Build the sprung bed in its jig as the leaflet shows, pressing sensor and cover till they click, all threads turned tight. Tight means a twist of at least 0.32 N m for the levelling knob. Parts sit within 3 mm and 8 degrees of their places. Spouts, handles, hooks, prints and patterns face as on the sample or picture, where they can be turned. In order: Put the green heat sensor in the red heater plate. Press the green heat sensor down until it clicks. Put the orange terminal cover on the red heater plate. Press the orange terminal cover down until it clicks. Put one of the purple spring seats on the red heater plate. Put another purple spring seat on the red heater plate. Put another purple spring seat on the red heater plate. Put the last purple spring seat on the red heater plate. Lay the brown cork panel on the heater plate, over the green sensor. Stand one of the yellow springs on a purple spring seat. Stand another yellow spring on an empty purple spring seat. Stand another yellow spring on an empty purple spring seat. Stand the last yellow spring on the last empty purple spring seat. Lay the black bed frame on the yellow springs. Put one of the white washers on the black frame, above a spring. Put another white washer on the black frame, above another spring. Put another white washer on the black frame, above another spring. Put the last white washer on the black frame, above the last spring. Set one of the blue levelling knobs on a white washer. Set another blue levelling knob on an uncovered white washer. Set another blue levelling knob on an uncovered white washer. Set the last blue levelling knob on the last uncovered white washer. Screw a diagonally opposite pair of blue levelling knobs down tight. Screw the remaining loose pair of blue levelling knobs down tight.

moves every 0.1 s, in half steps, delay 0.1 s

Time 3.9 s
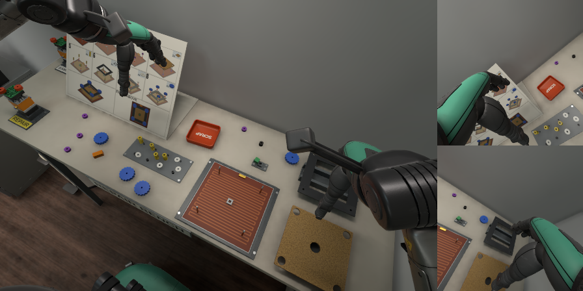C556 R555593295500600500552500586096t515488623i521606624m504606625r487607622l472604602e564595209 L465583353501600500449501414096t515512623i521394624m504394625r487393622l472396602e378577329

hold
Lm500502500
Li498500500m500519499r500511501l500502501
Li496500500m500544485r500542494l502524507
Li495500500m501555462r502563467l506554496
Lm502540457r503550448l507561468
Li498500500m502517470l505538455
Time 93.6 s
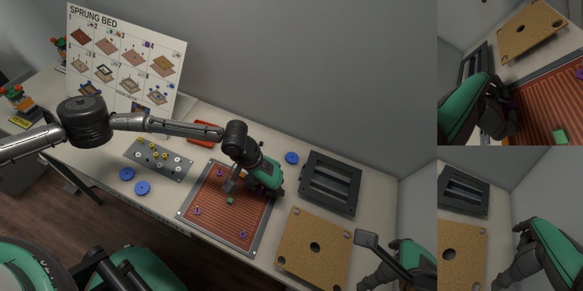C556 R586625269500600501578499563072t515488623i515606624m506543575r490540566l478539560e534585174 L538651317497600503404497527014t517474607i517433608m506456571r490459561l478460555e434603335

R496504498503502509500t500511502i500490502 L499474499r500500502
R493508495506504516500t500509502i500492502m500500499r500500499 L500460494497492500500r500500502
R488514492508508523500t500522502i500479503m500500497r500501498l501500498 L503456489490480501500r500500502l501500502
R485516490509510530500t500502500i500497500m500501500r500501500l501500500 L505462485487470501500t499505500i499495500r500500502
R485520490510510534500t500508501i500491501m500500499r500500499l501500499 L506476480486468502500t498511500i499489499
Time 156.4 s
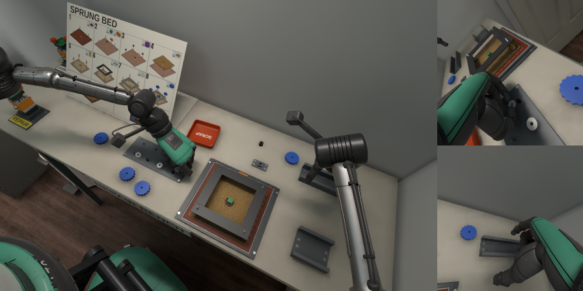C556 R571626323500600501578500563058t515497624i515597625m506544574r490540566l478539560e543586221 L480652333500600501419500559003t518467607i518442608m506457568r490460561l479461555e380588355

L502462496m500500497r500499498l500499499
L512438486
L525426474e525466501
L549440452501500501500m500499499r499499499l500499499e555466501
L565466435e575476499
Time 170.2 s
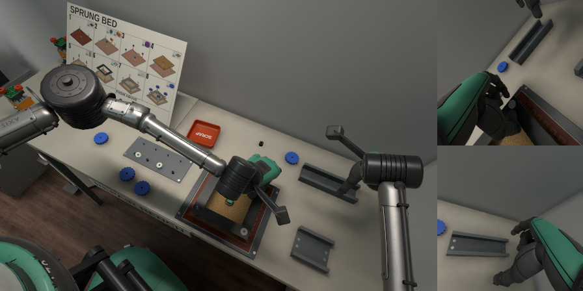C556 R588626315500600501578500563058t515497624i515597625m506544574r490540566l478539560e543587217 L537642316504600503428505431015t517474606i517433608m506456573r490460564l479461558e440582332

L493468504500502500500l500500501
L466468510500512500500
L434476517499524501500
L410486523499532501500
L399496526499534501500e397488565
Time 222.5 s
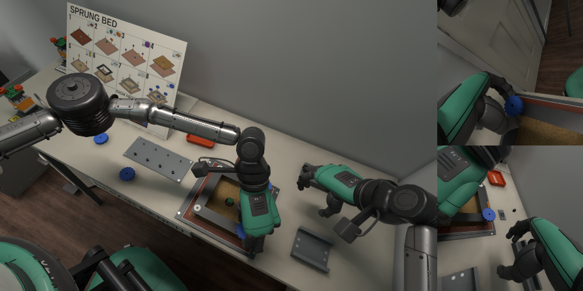C556 R561626303499600501460499592054t515512624i524581625m506581625r490540566l479540560e543591205 L524637287500600499476501597035t516479624i524429626m507429625r490457556l478458551e441586330

hold
L500500500
Lt500485497i499508498
hold
Lt500487498i499507499m500506499
Lt500495499i500503499m500502499
Lt500501500i500499500m500499500
Lt500501500i500499500
Lt500501500i500498500m500498500
Lt500502500i500498500m500498500
Lt500504500i500495500m500495500
Lt500508500i500492500m500492500r500501502l500500503
Lt499505500r500502506l501502505
Lr500502504l501503506
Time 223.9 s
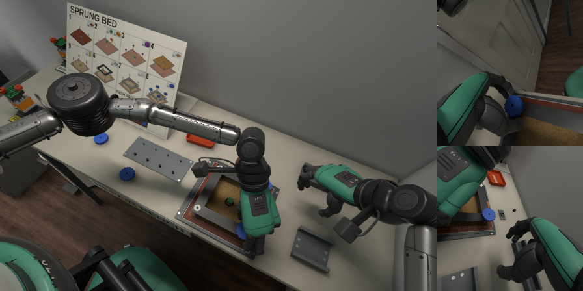C556 R562626303499600501460499592054t515512624i524581625m506581625r490540566l479540560e543591205 L524637287500600499476501597051t516487624i524421625m507421625r490457557l478458553e441586331

Lr500502506l500501503
Lr500501505l500500502
L500498500l500500502
L499484501l501501502
L494464503r500500501
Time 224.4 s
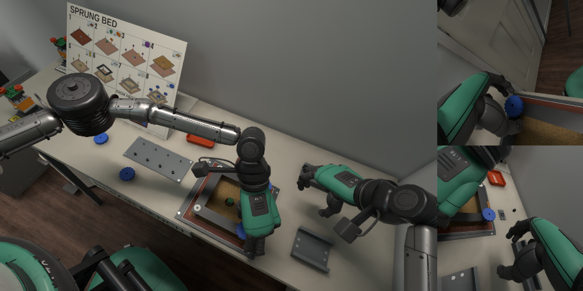C556 R562626303499600501460499592054t515512624i524581625m506581625r490540566l479540560e543591205 L524637287500600499476501597054t515488624i524419625m507419625r490460565l478460558e441586330

L468460516l501500501
L435468530
L411480545e417486569
L399492550e408486566
L395498551e400494560
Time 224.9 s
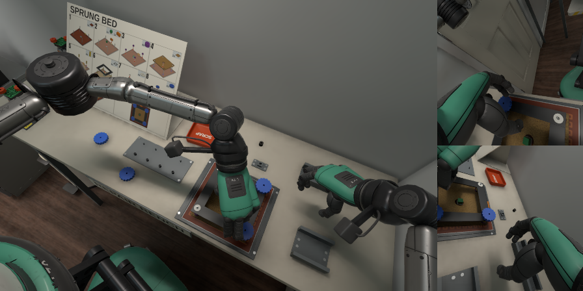C556 R562626303499600501460499592054t515512624i524581625m506581625r490540566l479540560e543591205 L510629294501600499476501597054t515488624i524419625m507419625r490460566l479461559e430582340

L395498551e395498551
L395500551
L395500551
L393502550501500501500e393504523
L395500551e388500514
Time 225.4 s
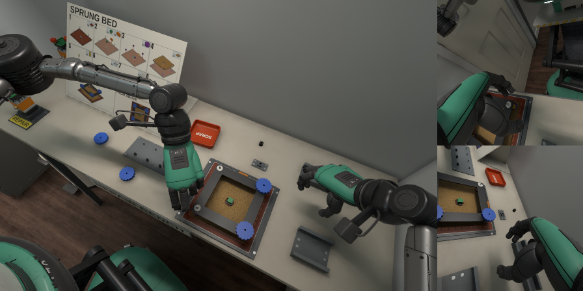C556 R562626303499600501460499592054t515512624i524581625m506581625r490540566l479540560e543591205 L483629308501600500476501597054t515488624i524419625m507419625r490460566l479461559e403582353

L395500551e385502506
L395500551e390506496
L396506550e393508487
L400514549e396508479
L418532541
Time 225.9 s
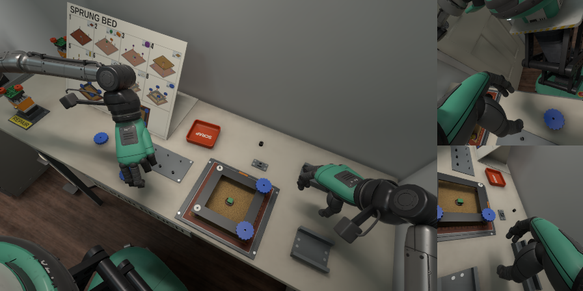C556 R561626303499600501460499592054t515512624i524581625m506581625r490540566l479540560e543591205 L455630321502600500475500597054t515488624i524419625m507419625r490460566l479461559e373583354

L442548529
L467554514
L487546507
L497528503
L500510500
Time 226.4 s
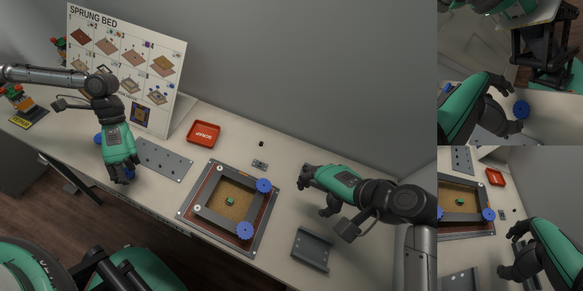C556 R561626303499600501460499592054t515512624i524581625m506581625r490540566l479540560e543591205 L444641327501600500475500597054t515488624i524419625m507419625r490460566l479461559e359587350

hold
L499500499
hold
hold
L501512501
L500526503
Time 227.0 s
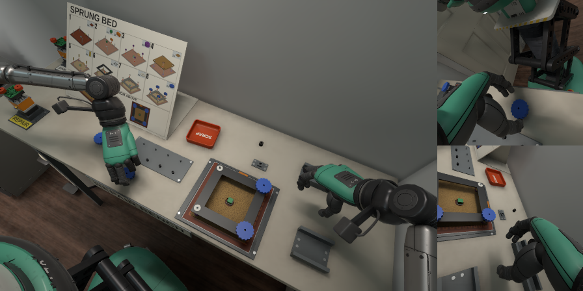C556 R561626303499600501460499592054t515512624i524581625m506581625r490540566l479540560e543591205 L444642327501600500476500597054t515488624i524419625m507419625r490460566l479461559e359587350

L500530503
L500526500
L499516499
hold
L500500500
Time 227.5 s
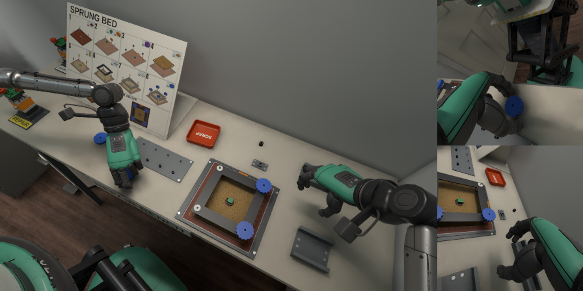C556 R561626303499600501460499592054t515512624i524581625m506581625r490540566l479540560e543591205 L444648327500600500476500597054t515488624i524419625m507419625r490460566l479461559e360589351

Lt500497500i500503500m499503500
Lt500495500i500505500m499505500
Lt500495500i500505500m500505500
Lt500496500i500505500m500505500
Lt500496500i500505500m500505500
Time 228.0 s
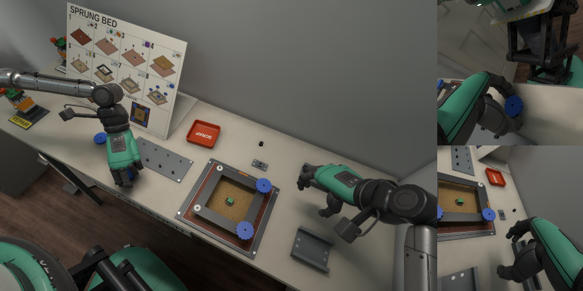C556 R561626303499600501460499592054t515512624i524581625m506581625r490540566l479540560e543591205 L444648327501600500475500597045t515483624i524424625m506424625r490460566l479461559e360589351

Lt500496500i500505500m500505500
Lt500496500i500505500m500505500
Lt500501500i500503500m500505500
Lt500497499m500501499
Lt500490498i499503499m500502499r500500498l500500499
Lt501484497i499505498m500504498r500500497l500500497
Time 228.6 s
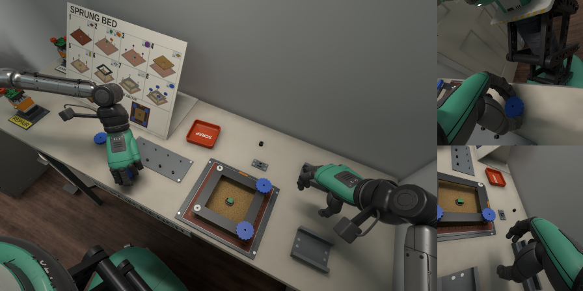C556 R561626303499600501460499592054t515512624i524581625m506581625r490540566l479540560e543591205 L444648327501600500476500597037t515482625i524429626m506430625r490460566l479461559e360589351

Lt501485497i499507498m500506498
Lm500507498r500500497l501500497
Li499508499r500500497
Ll501499498
Lr500500497l500500498
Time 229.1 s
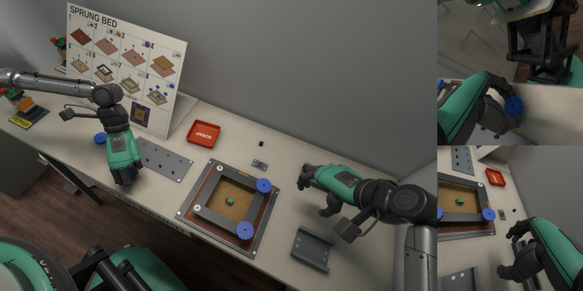C556 R561626303499600501460499592054t515512624i524581625m506581625r490540566l479540560e543591205 L444648327501600500476500597035t515479624i524429625m506429625r491460561l479460555e360589351

hold
L500496500r500499497l500500498
L500480500
L504458499
L520436489r499499499l500499499e515478508
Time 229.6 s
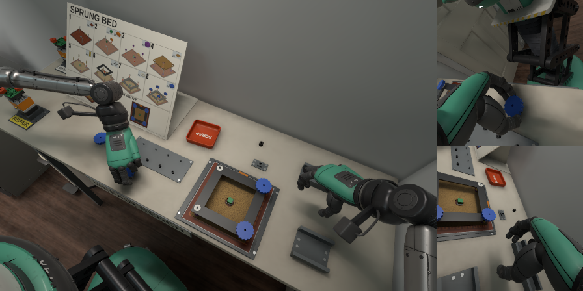C556 R561626303499600501460499592054t515512624i524581625m506581625r490540566l479540560e543591205 L444645327501600500476500597035t515479624i524429625m506430625r491459557l479460552e360589351

L542426478e539474516
L569444466e569480521
L592472455499498501500r500499499l500499499e594488522
L602490449e608492517
L604500447499500501500e610498510
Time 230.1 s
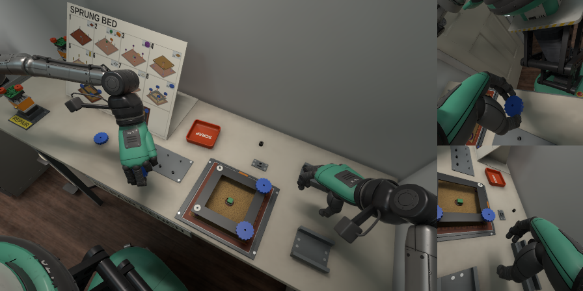C556 R562626303500600501460499592054t515512624i524581625m506581625r490540566l479540560e543591205 L461632319500600500475500597035t515479624i524429625m506430625r490458556l478458551e374584354

L604500447e612498500
L602502449e611500490
L600502451499500499500e604500483
L591504454e596502477
L569510466499498499500e570504479
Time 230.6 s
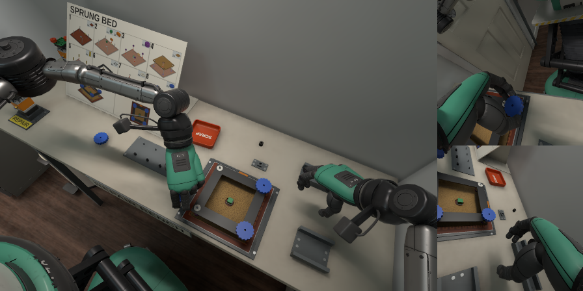C556 R561626303499600501460499592054t515512624i524581625m506581625r490540566l479540560e543591205 L487632305499600499476501597035t515479624i524429625m506430625r490458556l478458551e403583353

L545510478
L522508491
hold
hold
hold
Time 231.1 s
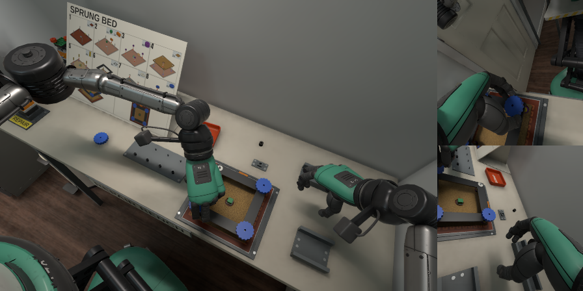C556 R561626303499600501460499592054t515512624i524581625m506581625r490540566l479540560e543591205 L496634301499600498475501597035t515479624i524429625m506430625r490458556l478458551e414584350

hold
L499504499
L497508497
L497510497
L499508499
L499510499
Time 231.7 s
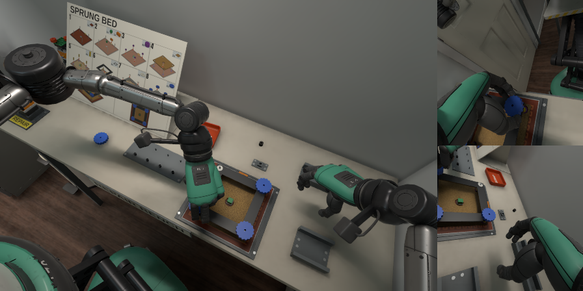C556 R561626303499600501460499592054t515512624i524581625m506581625r490540566l479540560e543591205 L496635301499600498475502597035t515479624i524429625m506430625r490458556l478458551e414585350

L500510500
hold
L500500500
hold
L500500500
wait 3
Lt502488498m500506498r500499500
Lt501494499i500503499m500503499
Lt500501500i500499500m500499500r500501500
Li500499500r500501500
Lt500501500i500498500m500498500
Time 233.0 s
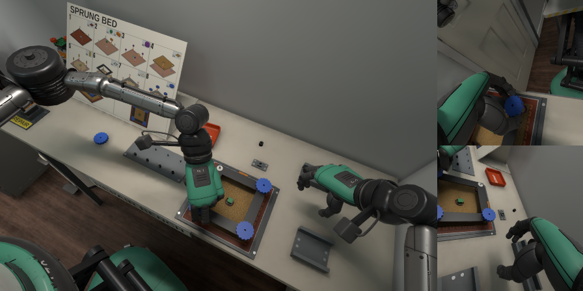C556 R561626303499600501460499592054t515512624i524581625m506581625r490540566l479540560e543591205 L496637301499600498475502597038t515481624i524428625m506428625r490458556l478458551e414585350

Lt500502500i500498500m500498500
Lt500504500i500496500m500496500
Lt500508500i500492500m500492500r500500503l500502504
Lt500505500r500501503l500501503
Lm500495500r500501507l501502506
Li499499500
Ll500500503
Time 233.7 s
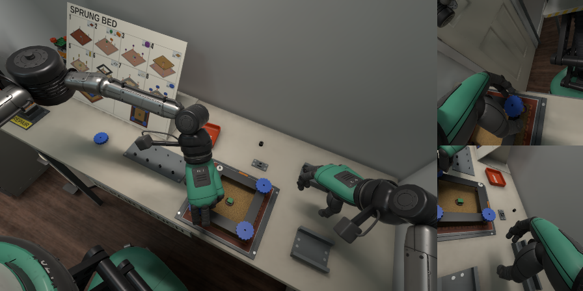C556 R561626303499600501460499592054t515512624i524581625m506581625r490540566l479540560e543591205 L496637301499600498475502597053t515487624i524419625m506419625r490459560l478460555e414585350

Lr500500502l500500502
L497486500r500500502l500500502
L496468501
L477460516501498499500r500500501
L449464536500494500500
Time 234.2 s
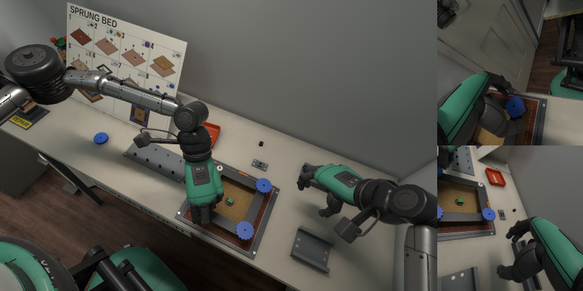C556 R562626303499600501460499592054t515512624i524581625m506581625r490540566l479540560e543591205 L495634301499600498475502597054t515488624i523419625m506419625r490459565l479461559e414584350

L426476552500490500500e416488524
L413490562500490500500e402492520
L410498564500490500500e390498514
L410500564500488500500e388502506
L410500564501488501500
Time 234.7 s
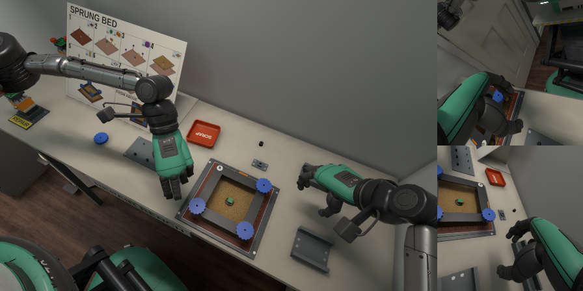C556 R561626303499600501460499592054t515512624i524581625m506581625r490540566l479540560e543591205 L477629314501600499467501595054t515488624i523419625m506419625r490460565l479461560e391582355

L410500564501490501500
L408500566501490501500
L408500566501488501500
L408500566501488501500e411500468
L410500564500490500500e418498464
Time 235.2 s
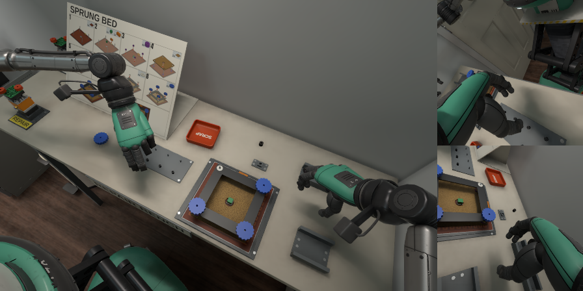C556 R561626303499600501460499592054t515512624i524581625m506581625r490540566l479540560e543591205 L453629332501600500457500590054t515488624i523419625m506419625r490460565l479461560e363584352

L410498564500490500500
L408500566500488503500
L411506566501488501500
L416516562501490501500
L432530550501492501500
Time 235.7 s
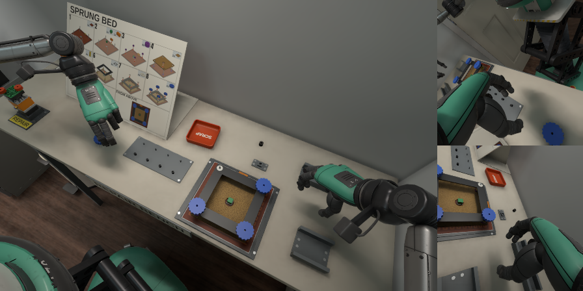C556 R561626303499600501460499592054t515512624i524581625m506581625r490540566l479540560e543591205 L429629349502600501448500585054t515488624i523419625m506419625r490460565l479461560e342585341

L451546535501494501500
L472552520
L490546510
L499528501
hold
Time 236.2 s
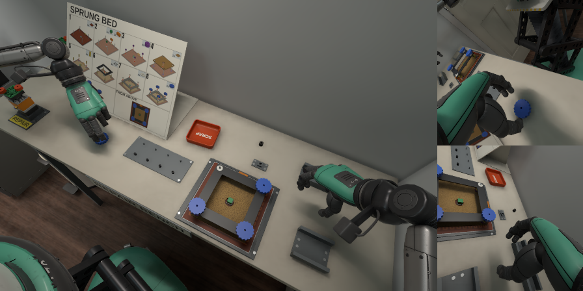C556 R561626303499600501460499592054t515512624i524581625m506581625r490540566l479540560e543591205 L417640358501600501444500583054t515488624i523419625m506419625r490460565l479461560e337586336

hold
L500500500
L500500500
L500502500
L501508499
L501518499499498501500
